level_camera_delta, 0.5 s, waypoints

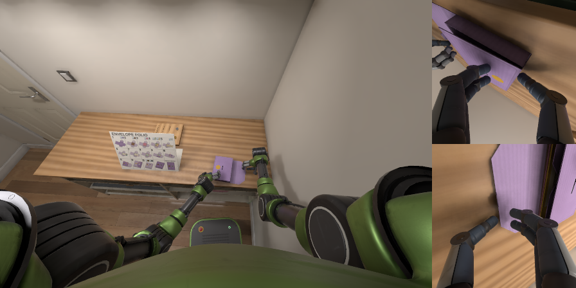R 220 980 410, -43 90 8, -88 -44 16, 20, tips 0 -19 146, 12 18 147, -12 18 147. L -12 968 363, 48 67 56, -86 48 15, 45, tips 0 32 145, 12 -31 147, -12 -31 147. Base. Camera 1827, 0 85 53, 100 0 0

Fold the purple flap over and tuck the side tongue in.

R485489503500500500501i500499500m500499500 L500500500t500500500i500500500m500500500 B500500500
